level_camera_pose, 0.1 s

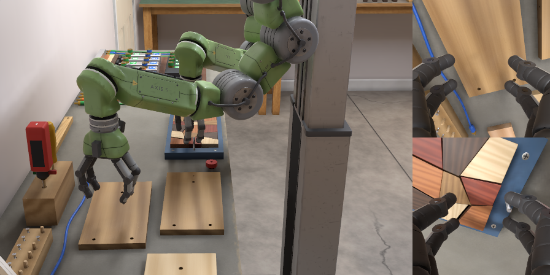R -51 616 1458, -5 99 12, 31 13 -94, 58, tips 19 -38 147, 18 37 147, -18 37 146, -18 -39 147. L -213 589 1067, 0 100 0, 96 0 -28, 65, tips 19 40 146, 18 -41 147, -18 -41 147, -18 41 147. Base. Camera 679, 0 40 92, 100 0 0
R487654614495599512531513406058t500500500i500500500m500500500r500500500 L447647517500600500596500472065t500500500i500500500m500500500r500500500 B500500500

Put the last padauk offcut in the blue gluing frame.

R485648615495599512538513409059r500501500
